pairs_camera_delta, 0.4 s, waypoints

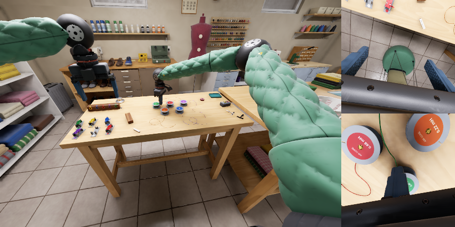R -75 -81 873, 0 82 58, -34 54 -77, 0. L -283 -71 461, 0 82 58, 97 -13 20, 110. Camera 480, 0 -82 -58

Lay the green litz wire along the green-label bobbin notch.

R: position x=+0 y=+0 z=+0 rotation rx=+0.0 ry=+0.0 rz=-0.1 grip=+20 | L: position x=+0 y=+0 z=+0
